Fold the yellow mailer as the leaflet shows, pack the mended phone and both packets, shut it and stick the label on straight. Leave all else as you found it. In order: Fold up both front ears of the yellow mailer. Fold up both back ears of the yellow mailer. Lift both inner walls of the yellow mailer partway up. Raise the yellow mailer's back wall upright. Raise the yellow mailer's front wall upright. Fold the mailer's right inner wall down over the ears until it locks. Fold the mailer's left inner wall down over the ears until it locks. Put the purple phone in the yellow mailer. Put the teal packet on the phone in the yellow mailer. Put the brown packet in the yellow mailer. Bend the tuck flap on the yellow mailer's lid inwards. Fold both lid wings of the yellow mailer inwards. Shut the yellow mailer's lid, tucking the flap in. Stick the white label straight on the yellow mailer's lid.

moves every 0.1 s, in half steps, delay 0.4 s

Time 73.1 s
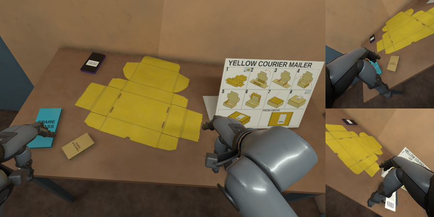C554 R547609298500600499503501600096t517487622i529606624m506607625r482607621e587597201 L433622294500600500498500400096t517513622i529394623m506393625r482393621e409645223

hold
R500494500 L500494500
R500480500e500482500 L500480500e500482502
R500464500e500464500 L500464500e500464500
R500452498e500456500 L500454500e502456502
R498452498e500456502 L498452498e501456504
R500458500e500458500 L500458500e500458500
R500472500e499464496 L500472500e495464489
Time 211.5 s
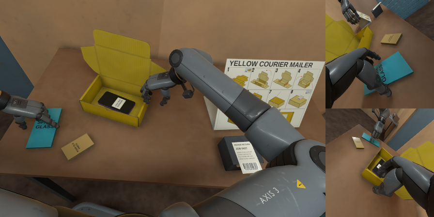C554 R509631351500600500403500525037t517520623i526573625m506574625r485573621e565567267 L403658335502600500402502482067t517510623i529397625m506456575r487460566e321563283

hold
L500506500
L500508500
hold
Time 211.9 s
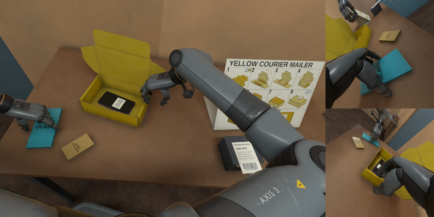C554 R509631351500600500403500525037t517520623i526573625m506574625r485573621e565567267 L403662335502600500402502482067t517510623i529397625m506456575r487460566e321567283

hold
L497504500t500493502i499504501
L499500498t500491501i499507500
Li500502501
hold
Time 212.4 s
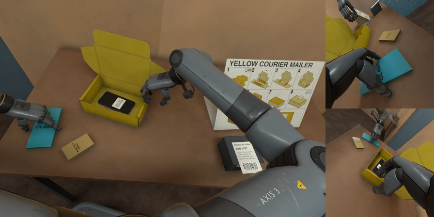C554 R510631351500600500403500525037t517520623i526573625m506574625r485573621e565567267 L403662335501600501402501482067t517511622i529397625m506456575r487460566e321568283

Lt500493501
Lt500492501i500499500
hold
hold
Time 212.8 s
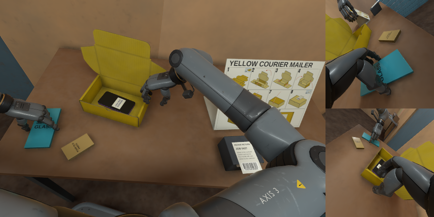C554 R509631351500600500403500525037t517520623i526573625m506574625r485573621e565567267 L403662335501600501402501482061t516507623i528402625m506456575r487460566e321567283

Lt501492501
hold
hold
Lt501492501
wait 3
Lt501497501
Lt501492501i500505501m500500499
Lt501487501i500510502m500500497r500500497
Lt501484501i499511502
Lm500500497r500500497
Lt501485501i500508501m500500497r500500497
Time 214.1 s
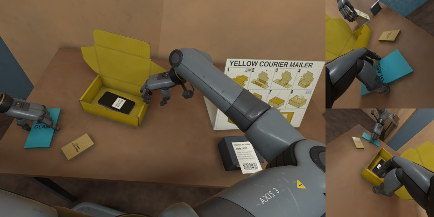C554 R509631351500600500403500525037t517520623i526573625m506574625r485573621e565567267 L403662335501600501402501482058t516503623i529399625m506456575r487460566e321567283

L500504500m500500497r500500497
Lm500500497r500500497
L503502500m500500497r500500497
Lm500500497
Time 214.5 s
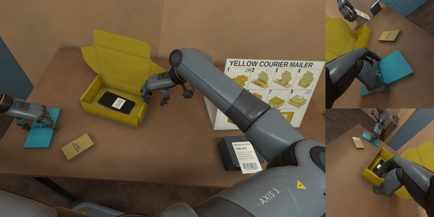C554 R509631351500600500403500525037t517520623i526573625m506574625r485573621e565567267 L403661335501600501402501482053t516500623i528405626m506456571r487460563e321567283

hold
Lm500500497r500499499
hold
hold
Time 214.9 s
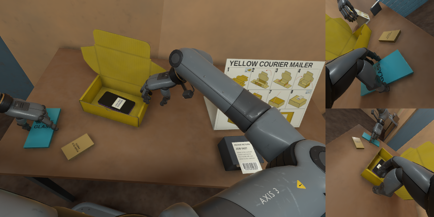C554 R509631351500600500403500525037t517520623i526573625m506574625r485573621e565567267 L403661335501600500402501482052t516499624i528405626m506456568r487460559e321567283

L500498500m500499499r500499499
L502494499
L503486500
L500478500
